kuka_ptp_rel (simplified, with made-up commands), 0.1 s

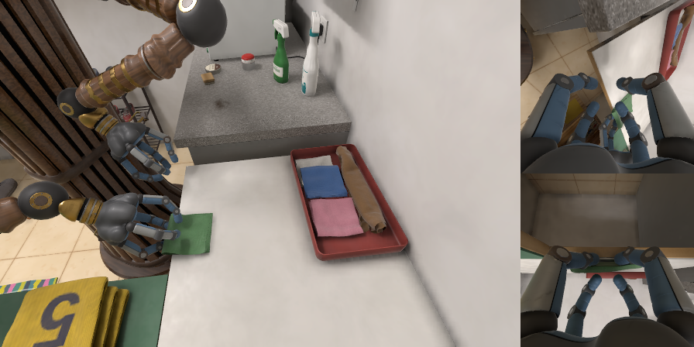R joints 97 70 -142 142 -4 -42 10, 471 -223 843, 69 34 -65, 10 84 54, 44, tips 0 -34 176, 33 -1 175, 0 30 175, -29 0 175. L joints -16 86 -128 138 48 -110 32, 345 -54 885, 67 6 -74, 46 75 47, 53, tips 0 37 179, 37 0 179, 0 -36 179, -37 0 179. Torso joints 344. Base. Camera 834 -444 1419, -26 62 -74, 94 33 -5

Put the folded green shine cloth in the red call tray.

R: PTP_REL {A1 0.31, A2 0.03, A3 -0.34, A4 -0.05, A5 -0.84, A6 0.48, A7 0.39}
R: GRIP(32.9)
R: SET_thumb({thumb_x 0.0, thumb_y 1.8, thumb_z 0.0})
R: SET_index({index_x -1.9, index_y 0.2, index_z -0.1})
R: SET_middle({middle_x 0.0, middle_y -1.8, middle_z -0.6})
R: SET_ring({ring_x 2.1, ring_y 0.0, ring_z -0.6})
L: PTP_REL {A1 -0.02, A2 -0.04, A3 -0.05, A4 -0.04, A5 -0.04, A6 0.01, A7 0.01}
L: GRIP(53.3)
